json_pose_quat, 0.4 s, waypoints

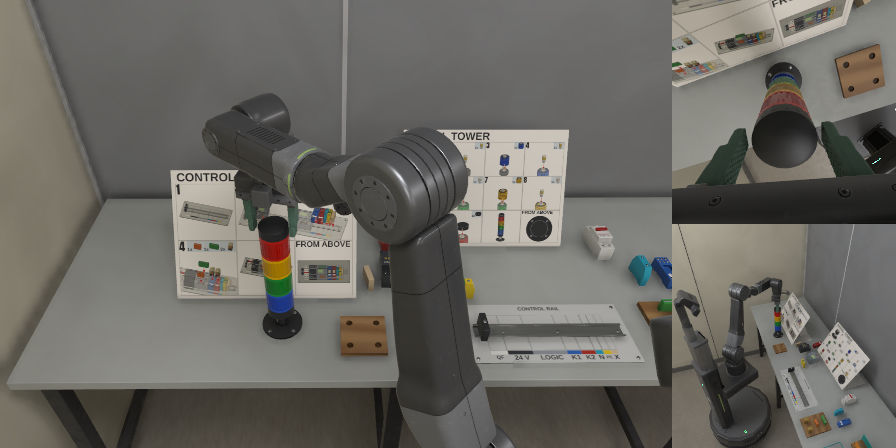R 567 83 287, 0 0 -100, -64 -76 1, 70. Base. Camera -155 313 918, 69 -35 -64, -45 -89 0
{"arm": {"position": [0.567, 0.083, 0.287], "rotation": [0.002, 0.939, -0.343, -0.002], "gripper": 0.070}, "base": [0.000, 0.000, 0.000]}

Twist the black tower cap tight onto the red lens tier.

{"arm": {"position": [0.565, 0.083, 0.329], "gripper": 0.090}}
